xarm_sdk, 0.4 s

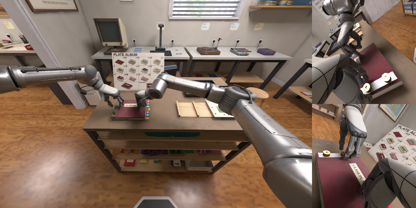R 637 112 43, 1 18 -98, 77 63 12, 0, tips 22 48 87, 18 54 135, 7 47 80, -11 44 72. L 638 265 56, 1 0 -100, -11 99 0, 34, tips 14 -25 134, 26 -75 135, 6 -76 135, -11 -43 71. Base. Head 0 42. Camera 138 2 517, 74 0 -67, 0 -100 0
right.set_servo_cartesian([637.2, 111.5, 43.0, 172.9, -7.8, 130.4])
right.set_gripper_position(0)
right.move_thumb(22.4, 47.5, 87.0)
right.move_index(18.2, 53.8, 135.0)
right.move_middle(6.8, 47.0, 80.4)
right.move_ring(-10.7, 43.6, 71.6)
left.set_servo_cartesian([638.0, 264.8, 55.7, 180.0, 0.4, -173.6])
left.set_gripper_position(278)
left.move_thumb(14.4, -25.4, 134.3)
left.move_index(25.8, -75.3, 135.5)
left.move_middle(6.4, -75.9, 135.2)
left.move_ring(-10.6, -43.4, 70.8)
base.move(0.0, 0.0, 0.0)
head.move(0.0, 41.9)

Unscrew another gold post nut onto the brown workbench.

right.set_servo_cartesian([637.0, 110.3, 34.3, 173.5, -7.8, 130.2])
right.move_thumb(22.1, 47.5, 87.4)
right.move_index(17.0, 61.0, 136.5)
right.move_middle(6.3, 46.8, 79.8)
right.move_ring(-10.7, 43.5, 71.6)
left.set_servo_cartesian([638.2, 263.9, 52.7, 180.1, 0.1, -225.2])
left.set_gripper_position(270)
left.move_thumb(15.2, -27.4, 134.3)
left.move_index(25.8, -73.8, 135.5)
left.move_middle(6.3, -74.4, 135.1)
left.move_ring(-10.6, -43.9, 70.6)
base.move(-0.1, 0.0, 0.0)
head.move(0.2, 42.0)
